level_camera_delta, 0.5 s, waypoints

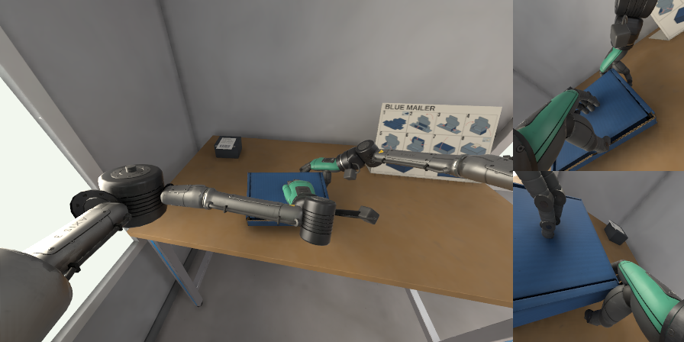R 202 435 489, -14 98 10, -79 -17 59, 60, tips 15 9 124, 21 84 125, 4 84 125, -13 85 121, -27 86 109. L 122 387 339, 3 95 32, -4 32 -94, 63, tips 13 -14 125, 21 -94 125, 4 -90 124, -12 -91 121, -28 -93 108. Base. Camera 481, -1 60 80, 100 2 0

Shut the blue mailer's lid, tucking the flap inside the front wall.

R500502502500500500501t500501500i500500500m500500500r500500500l500500500 L500509498498500501492t502493499i499512501m500505501r500500500l500500500 B500500500
